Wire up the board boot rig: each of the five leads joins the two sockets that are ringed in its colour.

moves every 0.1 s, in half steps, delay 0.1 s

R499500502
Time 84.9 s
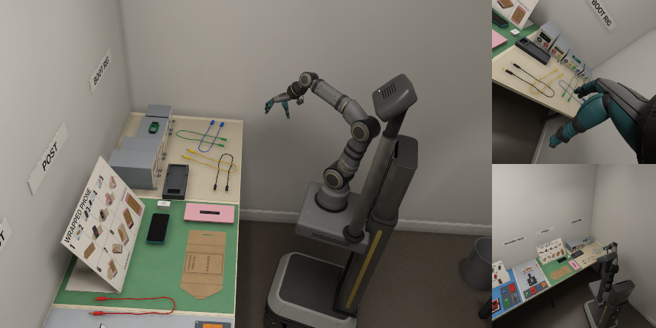C540 R552752632500600500405500531080t513490603i518589604m503590605e628722570

R499494502
R499482502e500482500
R499464502e500464500
R499448502e500450500
R499438502e499448502
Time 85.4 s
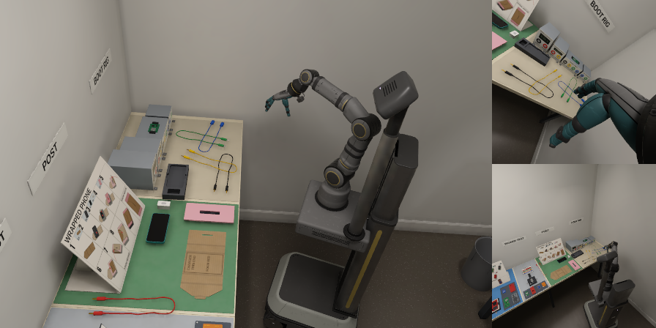C540 R552745632500600500405500531080t513490603i518589604m503590605e628717570

R499442502e499448502
R499446502e500448500
R499450502e500448500
R499450502e500448500
R499458502e501450498
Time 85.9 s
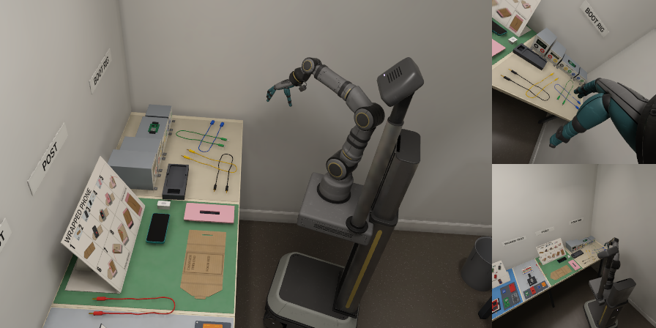C540 R552733632500600500405500531080t513490603i518589604m503590605e628705570

R499474502e501462498
hold
hold
hold
hold
hold
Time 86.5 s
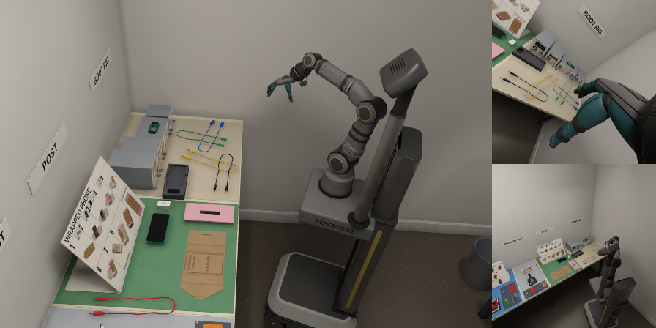C540 R552731632500600500405500531080t513490603i519589604m504590605e628701569

Ri501500500
Rm501500500
Ri502500500m502500500
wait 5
B501502501
B502507502
B503514503
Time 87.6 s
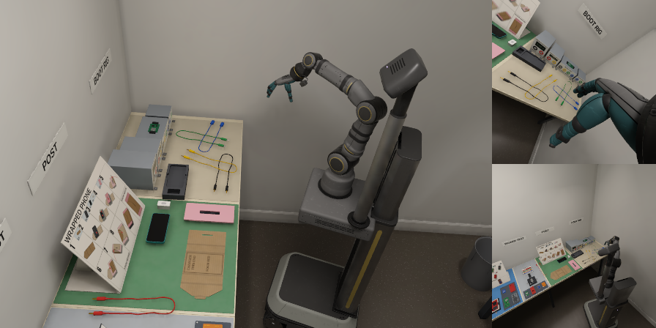C540 R551731631500600500405500531080t513490603i520589604m505590605e627701568

B505520505
B507526507
B509533508
B510539510
B511544511
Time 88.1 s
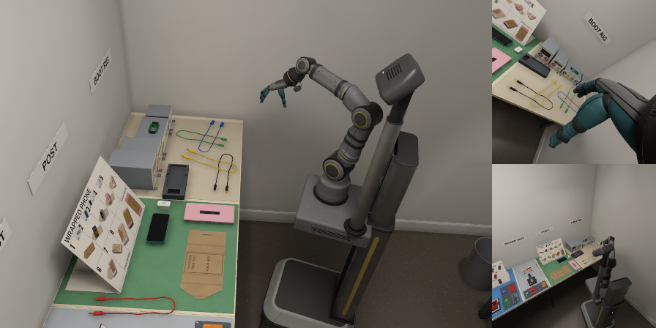C540 R541731616500600500404500529080t513490603i520589604m505590605e619701555

B512549513
B514553514
B515558515
B515562515
B516565516
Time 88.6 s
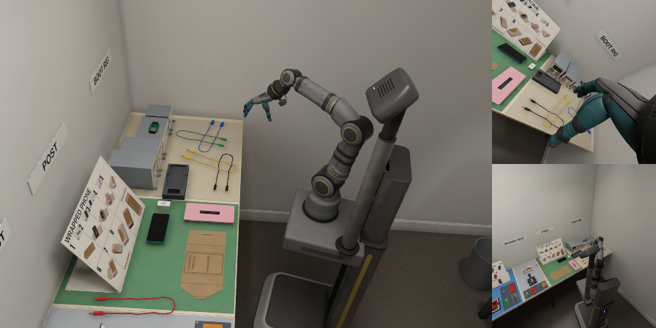C540 R521731582500600500403500523080t513490603i520589604m505590605e604701529

B517567517
R497500501 B517569518
B518571519
B518572519
B518573519
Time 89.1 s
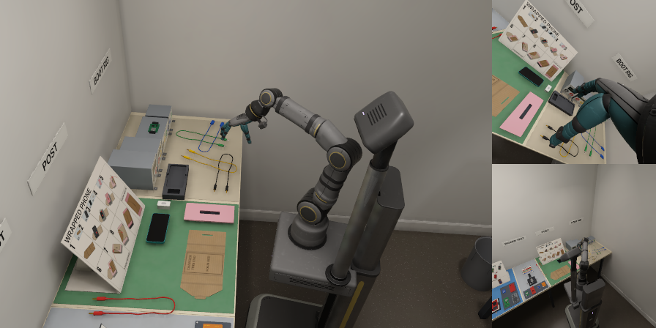C540 R502731545500600500401500517080t513490603i520589604m505590605e587701494

B518572518
B518571518
B517569518
B517567517
B516565516
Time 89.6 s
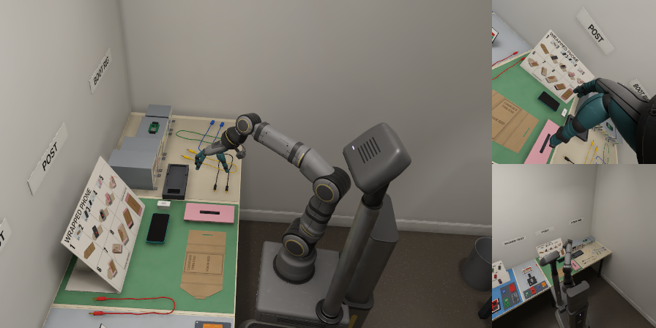C540 R483731499500600500400500510080t513490603i520589604m505590605e572701458

B515562516
B514558515
B514553514
B513548512
B511543511
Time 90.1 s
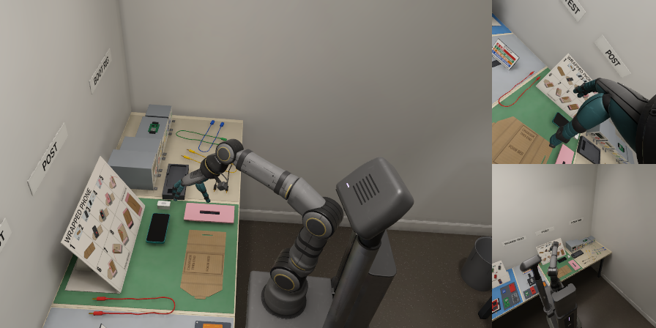C540 R471731466500600500400500505080t513490603i520589604m505590605e562701429

B510538510
B508533509
B507526507
B505520505
B504513503
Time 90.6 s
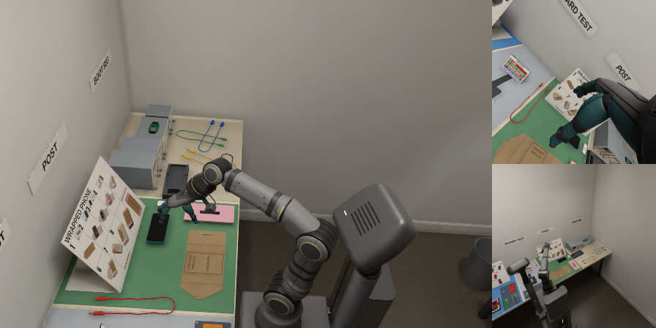C540 R466731449500600500400500502080t513490603i520589604m505590605e557701413

B502507502
hold
hold
hold
hold
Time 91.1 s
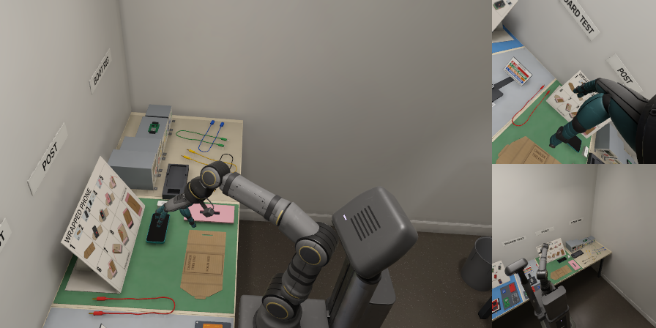C540 R465731448500600500400500502080t513490603i520589604m505590605e557701411

R497502501499500497500i500499500
R491510499500502488500t500506501i500491501m500494500
R482520498501504477500t500511501i500486501m500488500
R468538494498508461500t500512501i500487500m500488500
R455556493497514453500t500512500i500488500m500488500
R438584487494532456500t500511500i500488500m500488500
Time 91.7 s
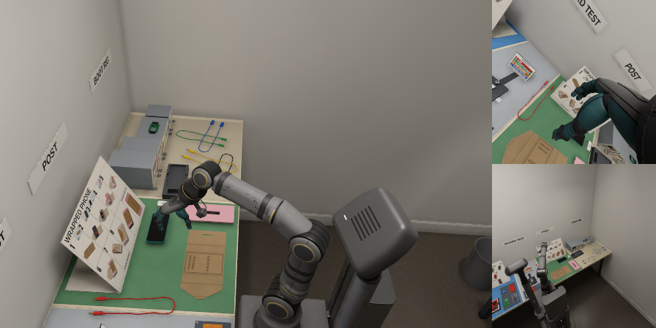C540 R463735447516599499401516505062t513501605i520574605m505578605e547699415

R422606481494552468500t500512500i500488500m500488500
R415622477496566483500t500512500i500495500m500488500
R413626476499572494500t500509500i500495500m500495500
R415626477500574500500t500503500m500495500
R415626477501576503500t500499500i500499500m500499500
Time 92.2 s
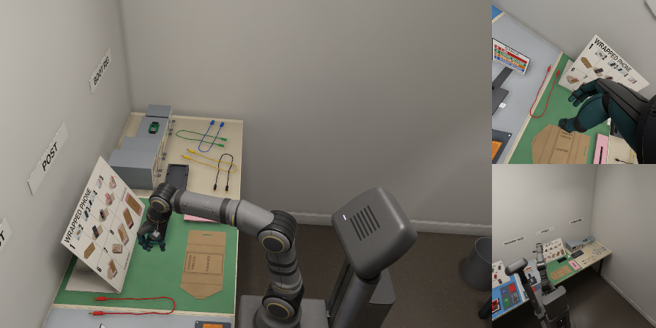C540 R446760443531594484417535543032t513517605i520561605m505562605e528702420

R415626477501576503500t501508498i500495499m500494498
R415626477501576503500t500502500i500499500m500499500
R416626475502576501500t500507499i500497499m500497499
R416626475503576502500t499498501i500502501m500501501
R414628474511572505500i500502500
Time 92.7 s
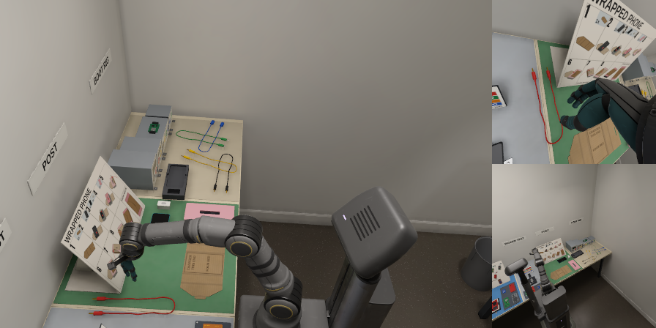C540 R427788437518594470454535582023t513522604i520557605m505558605e505714420

R417624474522564509500
R429608474537546512500t500499500m500501500
R444586476546528513500
R460560482544514509500
R471540486535508508500
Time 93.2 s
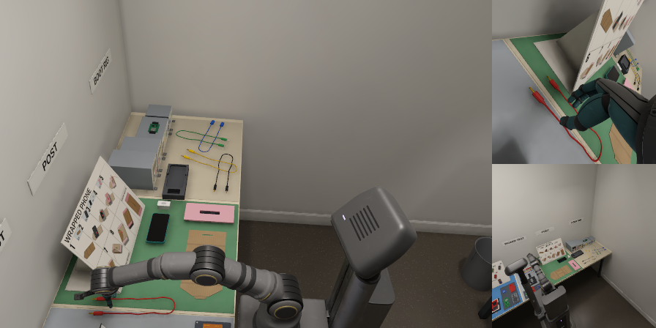C540 R410813431502600491488509599028t513519605i520560605m505560605e488734408

R483520494521504504500
hold
hold
hold
hold
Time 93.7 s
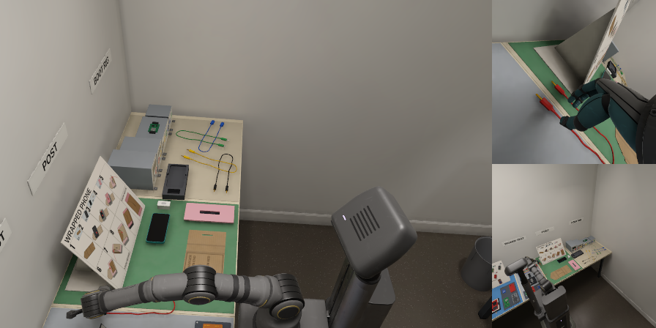C540 R408816431500600500490500600028t513519605i520560605m505560605e486740405

hold
hold
R501500503
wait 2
R489516503500502500500
R478532505499504502500
R472546503499506502500
R475546503499506502500
R483540501500504500500
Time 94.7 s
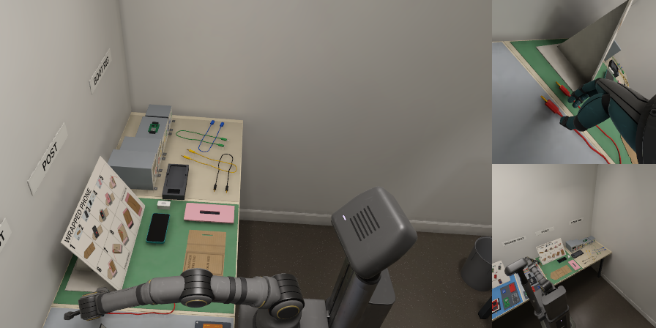C540 R404822431500600500493500600028t513519605i520560605m505560605e482749406

R492532502
R497518501
R499508502
hold
hold
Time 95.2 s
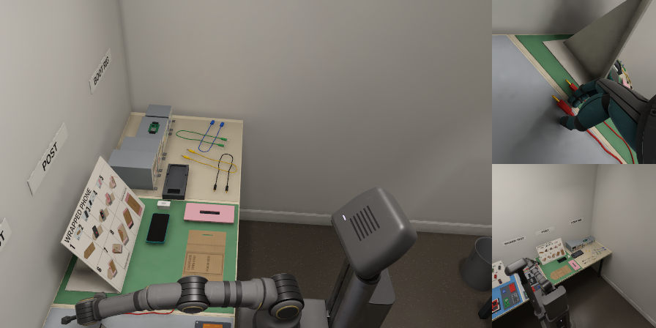C540 R402827431500600500494500600028t512519605i520560605m505560605e481754407

hold
Rt500506500i500496500m500495500
hold
Ri500496500m500495500
Rt501506500i500496500m500495500
Rt501506500i500496500m500495500
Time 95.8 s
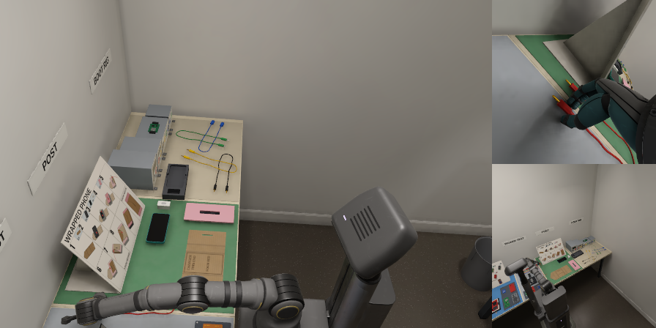C540 R402827431500600500494500600020t512523605i520555605m505554605e481754407

Rt500506499i500496500m500495500
R501504503t500507499i500496500m500495500
Rt500506499i500496500m500495500
Rt500505500i500496500m500495500
Rt500502499i500499500m500499499
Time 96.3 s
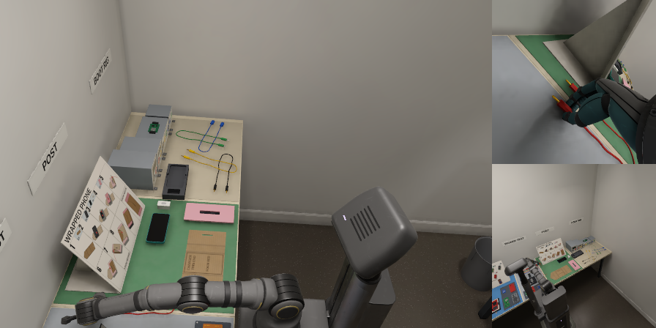C540 R402827431500600500494500600008t512528605i520550605m505548606e481754407

Rt501507497i499498499m500498498
Rt501512496i499496498m500496497
Rt501513496i499495498m500494497
hold
hold
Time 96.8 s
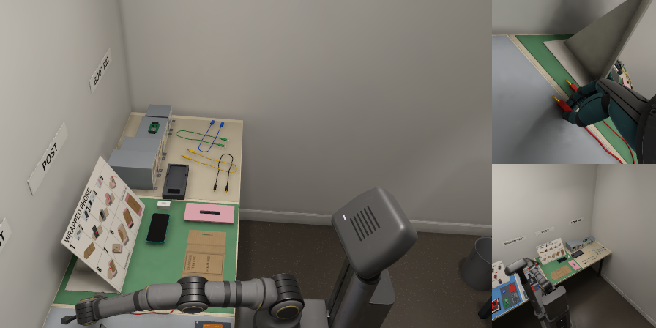C540 R402827431500600500494500600006t513529604i520549605m506547605e481754407

hold
R505478503
R511450505
R518408505500500504500
R525380506500502507500t501508498i499497499m499496499
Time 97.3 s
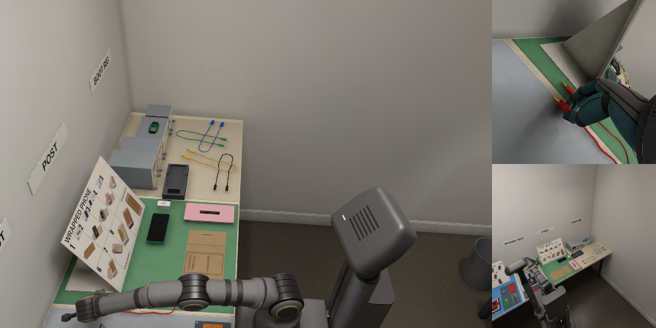C540 R404817432498600500494500600006t513530604i520549605m506547605e483747406

R531356508499504516500
R534344510499506523500t501510497i499496499m499495498
R537336509498506529500t501511496i499495498m499494497
R537334509499506532500
R537336509499506532500
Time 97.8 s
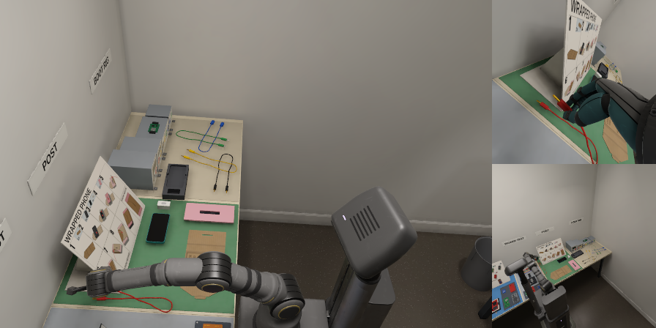C540 R410785433481598499497500600006t513530604i519550605m505547605e499720405

R537336509500506531500
R534336510501506532500
R534336510501506532500
R534338510500506533500
R535338508500506533500
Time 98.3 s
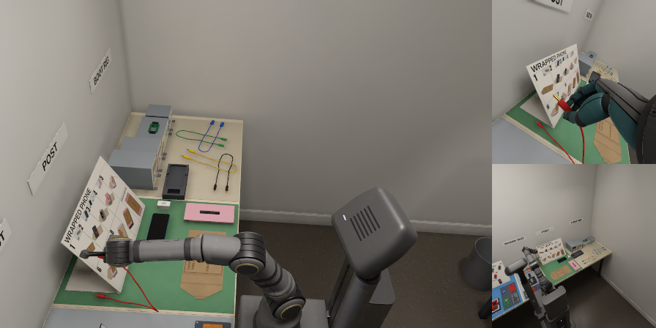C540 R418745435455589501502500600006t513530604i519550605m505547605e518706408

R535338508500506533500
R534338510501508532500
R534338510501508532500
R532338509503506533500
R532338509503506533500
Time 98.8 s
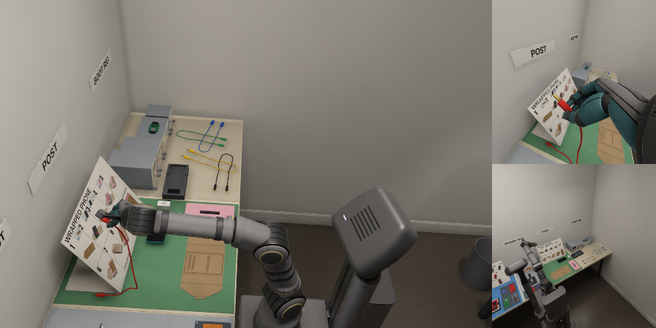C540 R425712437436577504507500600006t513530604i519550605m505547605e530701412

R532340509503506533500
R529352506502506530500
R526368507502506527500
R520396506503504521500
R514424504502502515500
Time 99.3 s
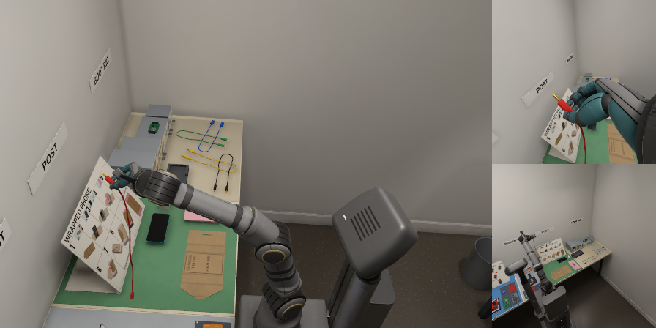C540 R431680438421561508511501599006t513530604i519550605m505547605e528702411

R510458495502498508500
R511480483501496506500
R514494471501492503500
R518498460502488501500t500511496
R520502449500484500500
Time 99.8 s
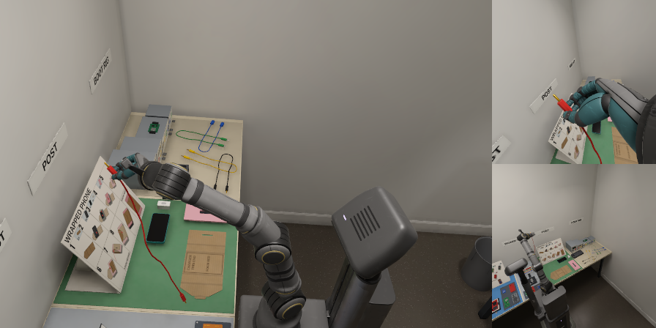C540 R435674432418557505505500600006t512530604i519550605m505547605e531701412

R526502441500482500500
R529500431498480499500
R534500424498476499500
R537500412500472500500
R542500403500470500500
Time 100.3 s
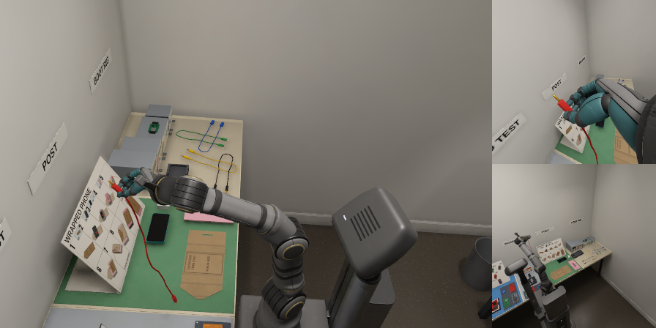C540 R442674415418557490488500599006t512530604i519550605m505547605e541700415

R543500397500470500500
R542500399498470499500
R539500404501470498500
R538500410501472498500
R533500421500476500500
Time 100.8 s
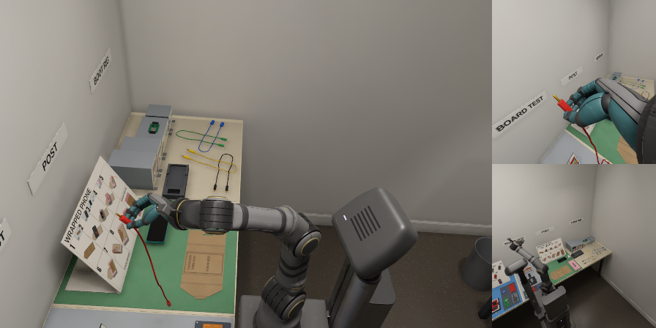C540 R451674394422557474468499595006t512530604i519550605m505547605e547700417

R529500431498478499500
R523500441498482499500
R520500449498484499500
R518500457500486500500
R514500464500488500500
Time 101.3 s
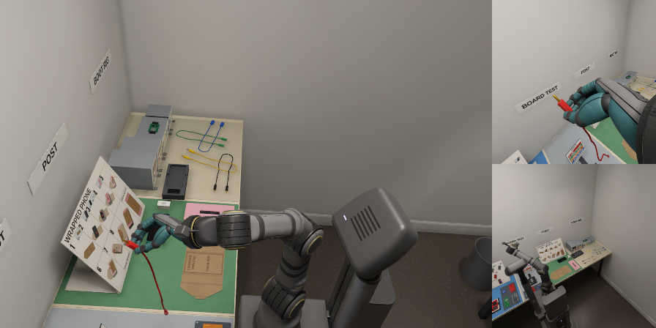C540 R457674380426557463455500589006t512530604i519550605m505547605e548700417

R509498478
hold
hold
hold
R496500502
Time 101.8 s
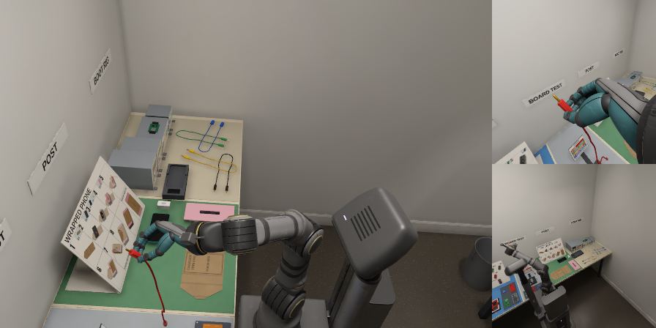C540 R458674377428557461453500588006t512530604i519550605m505547605e548700417

hold
R496500502t500510497
R493500503
hold
hold
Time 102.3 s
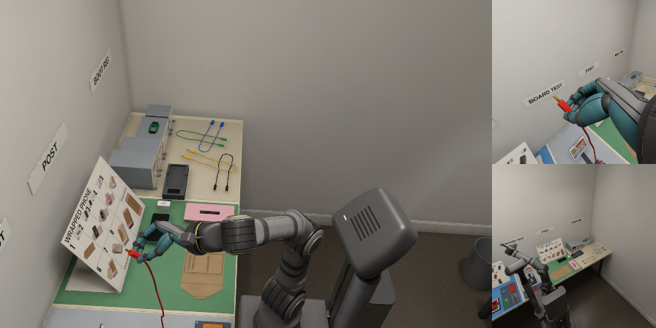C540 R458674377428557461453500588006t512530604i519550605m505547605e548700417

hold
R499500502
hold
hold
hold
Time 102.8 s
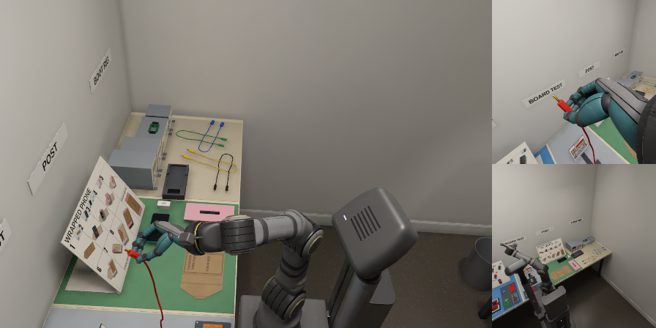C540 R458674377428557461453500588006t512530604i519550605m505547605e548700417

hold
hold
hold
hold
hold
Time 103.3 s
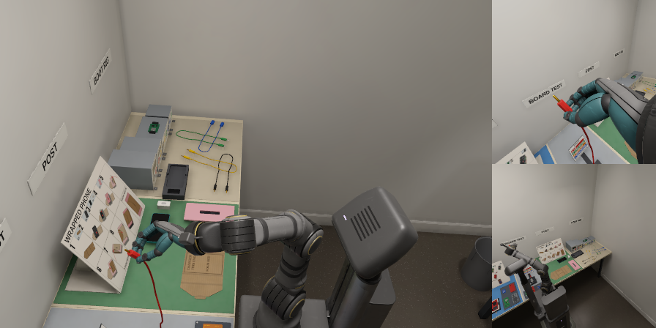C540 R458674377428557461453500588006t512530604i519550605m505547605e548700417

hold
hold
hold
hold
hold
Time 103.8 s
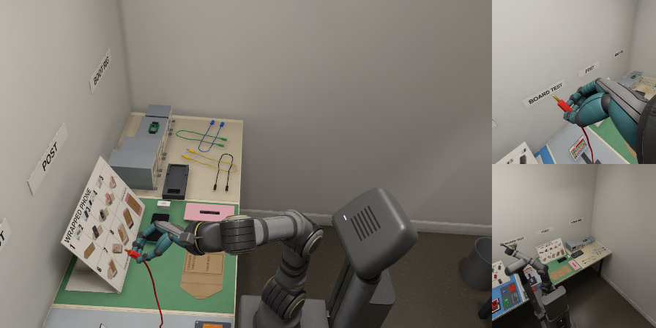C540 R458674377428557461453500588006t512530604i519550605m505547605e548700417

hold
hold
hold
hold
hold
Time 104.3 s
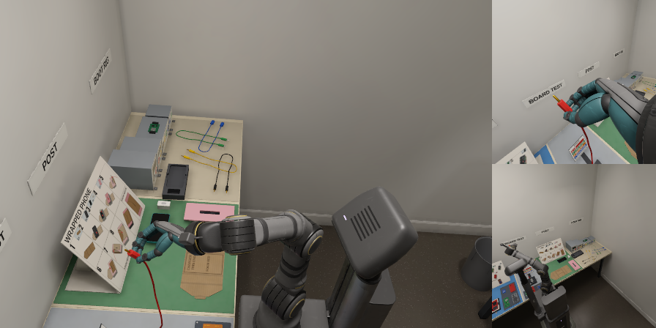C540 R458674377428557461453500588006t512530604i519550605m505547605e548700417

hold
hold
hold
hold
hold
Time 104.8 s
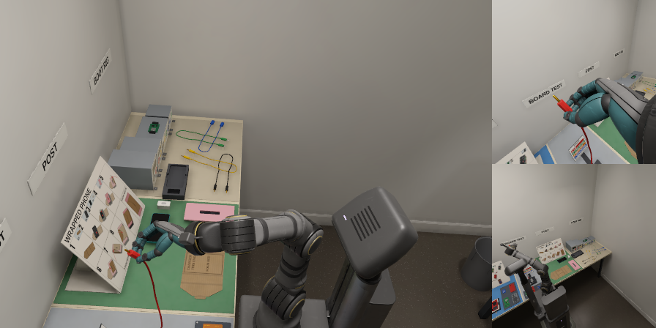C540 R458674377428557461453500588006t512530604i519550605m505547605e548700417

hold
hold
hold
hold
hold
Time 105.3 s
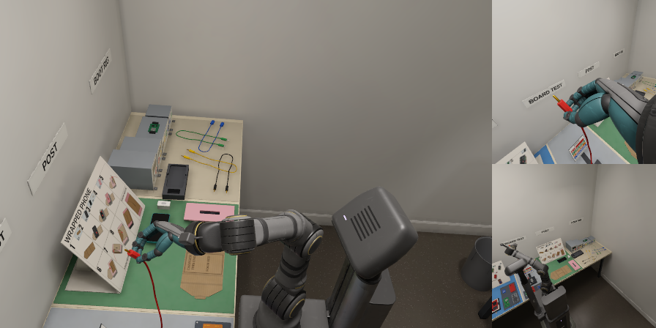C540 R458674377428557461453500588006t512530604i519550605m505547605e548700417

hold
hold
hold
hold
hold
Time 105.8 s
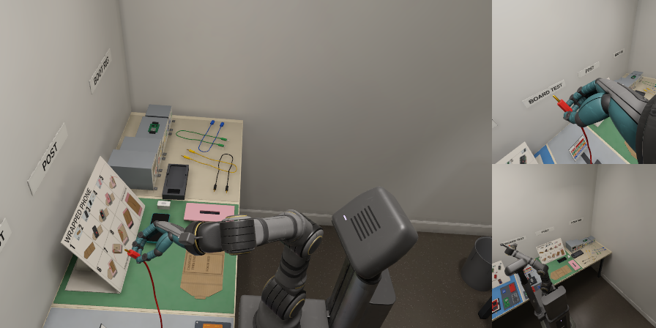C540 R458674377428557461453500588006t512530604i519550605m505547605e548700417

hold
hold
hold
hold
hold
